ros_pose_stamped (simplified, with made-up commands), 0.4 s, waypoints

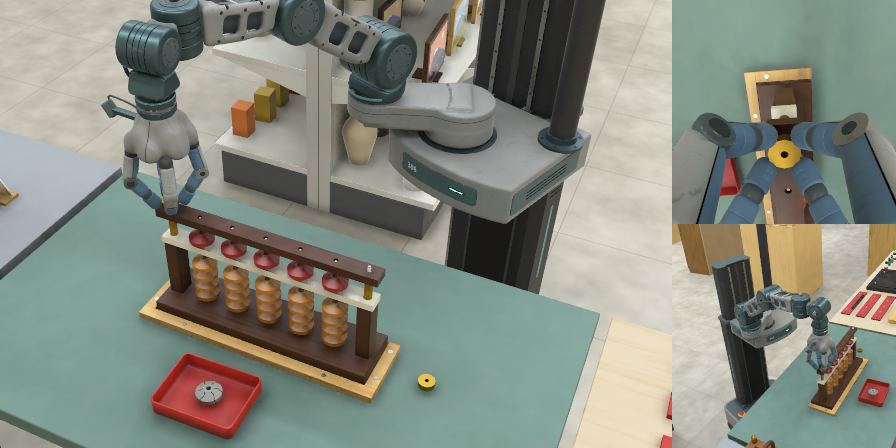R 665 -121 226, 0 0 -100, -87 50 0, 25, tips 0 -21 158, 21 0 158, 0 23 158, -22 0 158. Base. Camera 1262 828 1044, -56 -54 -62, -70 71 1
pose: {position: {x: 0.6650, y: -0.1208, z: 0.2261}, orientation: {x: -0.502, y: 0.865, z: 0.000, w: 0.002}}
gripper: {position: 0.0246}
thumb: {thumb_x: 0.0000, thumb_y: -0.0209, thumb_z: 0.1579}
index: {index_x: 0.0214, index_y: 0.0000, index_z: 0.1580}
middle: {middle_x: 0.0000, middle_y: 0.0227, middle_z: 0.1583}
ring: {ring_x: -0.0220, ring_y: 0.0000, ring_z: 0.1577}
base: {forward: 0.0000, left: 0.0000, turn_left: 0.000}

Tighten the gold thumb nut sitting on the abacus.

pose: {position: {x: 0.6649, y: -0.1202, z: 0.2255}, orientation: {x: -0.071, y: 0.997, z: -0.001, w: -0.001}}
gripper: {position: 0.0056}
thumb: {thumb_x: 0.0000, thumb_y: -0.0079, thumb_z: 0.1513}
index: {index_x: 0.0036, index_y: 0.0000, index_z: 0.1483}
middle: {middle_x: 0.0000, middle_y: 0.0018, middle_z: 0.1475}
ring: {ring_x: -0.0044, ring_y: 0.0000, ring_z: 0.1480}
